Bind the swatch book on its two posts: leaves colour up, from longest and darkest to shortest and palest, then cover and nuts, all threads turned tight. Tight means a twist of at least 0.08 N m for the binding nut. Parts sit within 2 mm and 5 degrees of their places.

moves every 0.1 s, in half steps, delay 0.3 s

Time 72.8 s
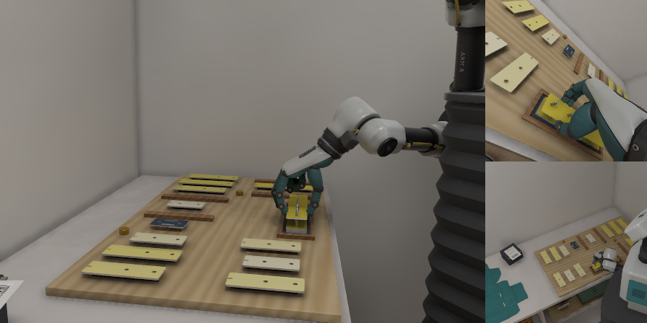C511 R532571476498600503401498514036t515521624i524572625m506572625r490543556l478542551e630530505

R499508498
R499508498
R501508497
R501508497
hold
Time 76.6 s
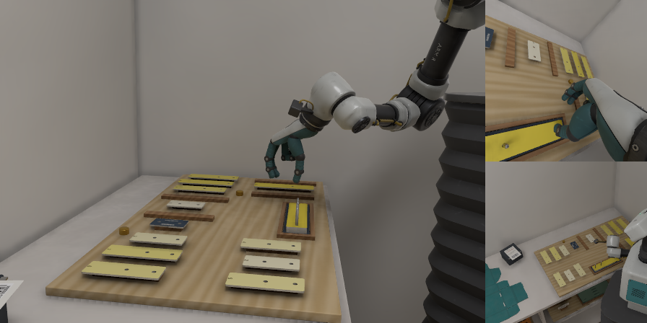C511 R529560506501600503428498570049t515515624i524579626m507578626r490540566l479539560e615519531

hold
hold
hold
hold
hold
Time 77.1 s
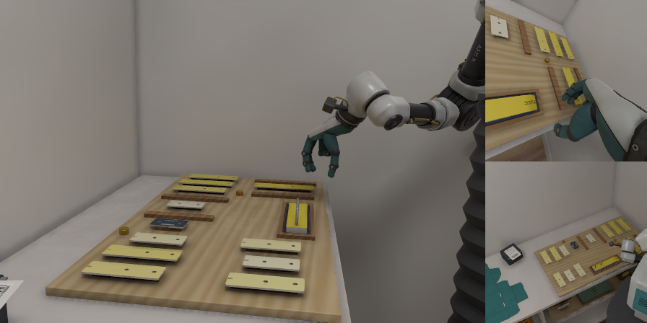C511 R550558518500600503437498578049t515515624i524579626m507578626r490540566l479539560e636519532

hold
hold
hold
hold
R495498519500514500500
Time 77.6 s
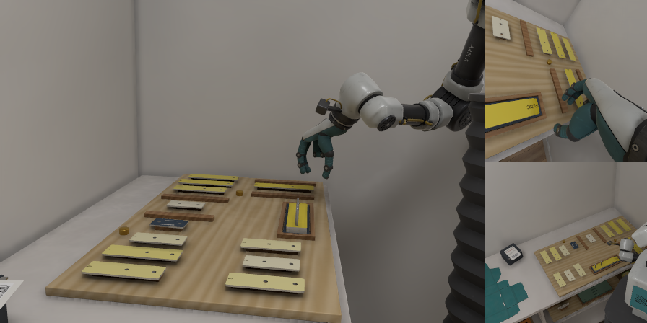C511 R548559517501600503437498578049t515515624i524579626m507578626r490540566l479539560e635519532

R493498545500530500500
R491498569501544502500
R490498584499554503500
R491504590499560503500
R493512586500558500500
